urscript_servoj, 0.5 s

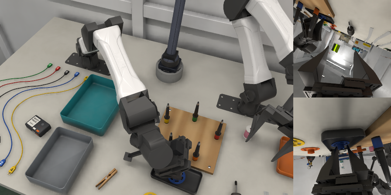R joints 47 49 64 38 53 -47, 382 155 20, -18 69 -70, -97 -24 1, 28. L joints -46 -41 151 32 31 -32, 282 341 111, 84 -35 -41, 28 93 -24, 75. Camera 750 208 746, -61 -24 -75, -37 93 0
servoj([0.8160, 0.8561, 1.1227, 0.6613, 0.9238, -0.8165]) # right
rq_move(161) # right
servoj([-0.8100, -0.7090, 2.6291, 0.5536, 0.5496, -0.5623]) # left
rq_move(0) # left

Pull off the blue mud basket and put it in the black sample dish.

servoj([0.7818, 0.7865, 0.9930, 0.8822, 0.9118, -0.8568]) # right
rq_move(0) # right
